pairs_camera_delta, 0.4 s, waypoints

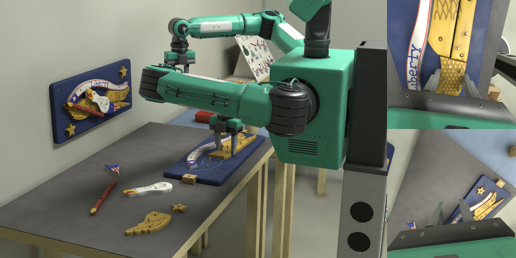R -51 -178 2139, 1 95 30, 95 -10 30, 36. L 116 74 1992, 1 95 31, 83 16 -53, 51. Base. Camera 715, 0 -95 -31

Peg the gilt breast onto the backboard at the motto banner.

R: position x=+0 y=+0 z=+0 rotation rx=+0.1 ry=+0.0 rz=+0.0 | L: position x=-1 y=+6 z=+1 rotation rx=-0.3 ry=-0.2 rz=+0.4 grip=-10 | base forward=+0 left=+0 turn_left=+0.0
